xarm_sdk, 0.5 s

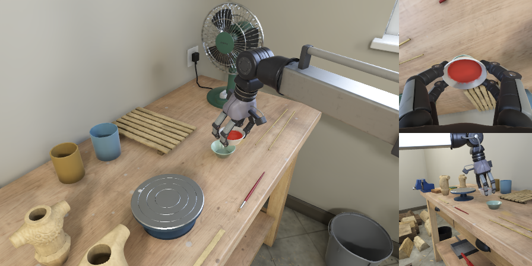R 896 427 976, 19 12 -97, -45 89 3, 54, tips 19 -37 146, 18 33 146, -18 34 146, -18 -36 146. Camera 223 650 1463, 81 -15 -56, -18 -98 1
arm.set_servo_cartesian([895.6, 427.4, 976.5, 178.5, 13.1, -153.6])
arm.set_gripper_position(361)
arm.move_thumb(18.5, -36.6, 145.9)
arm.move_index(18.4, 32.9, 146.4)
arm.move_middle(-18.4, 34.2, 146.2)
arm.move_ring(-18.4, -35.8, 146.2)

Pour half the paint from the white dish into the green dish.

arm.set_servo_cartesian([896.3, 428.2, 970.6, 178.5, -3.0, -153.7])
arm.set_gripper_position(261)
arm.move_thumb(18.4, -31.9, 145.3)
arm.move_index(18.4, 22.5, 144.4)
arm.move_middle(-18.4, 23.9, 144.4)
arm.move_ring(-18.4, -24.6, 144.5)
